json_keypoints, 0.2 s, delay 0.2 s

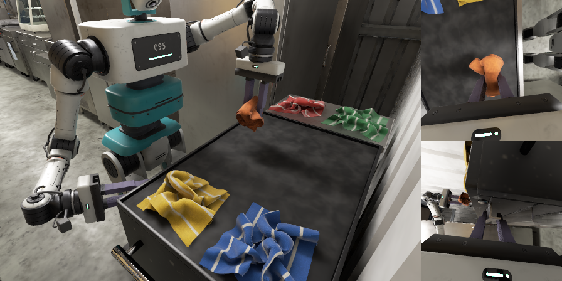R 337 -262 915, 50 86 -10, -5 -8 -100, 29. L 481 59 1067, 0 -5 -100, -100 0 0, 29. Base. Camera 780 -538 1382, -52 67 -53, 79 61 0
{"right": {"points": [276.6, -365.4, 926.7, 337.8, -260.1, 939.1, 335.2, -264.1, 890.7]}, "left": {"points": [481.0, 65.5, 1186.4, 456.3, 59.4, 1066.6, 505.2, 59.3, 1066.5]}, "base": [0.0, 0.0, 0.000]}

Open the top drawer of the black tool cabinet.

{"right": {"points": [276.5, -365.0, 930.4, 337.1, -261.0, 927.6, 336.0, -262.8, 907.5]}, "left": {"points": [480.4, 66.2, 1186.9, 456.4, 60.1, 1067.1, 504.3, 59.9, 1067.0]}}
